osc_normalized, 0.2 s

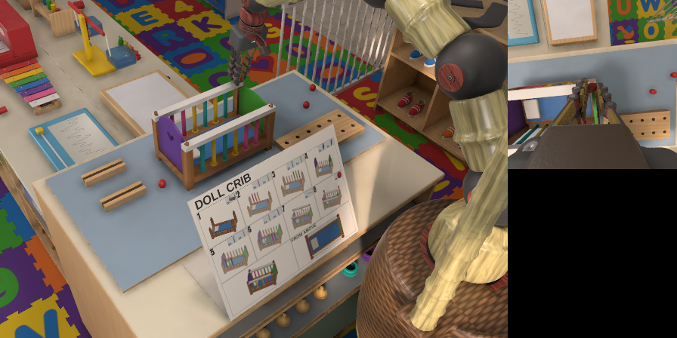R 823 50 191, 24 1 -97, 3 -100 -1, 19. Base. Camera -225 736 1037, 58 -42 -70, -55 -84 5

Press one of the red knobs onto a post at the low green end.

[0.008, -0.002, 0.025, -0.008, 0.000, 0.000, 0.55, 0.000, 0.000, 0.000]
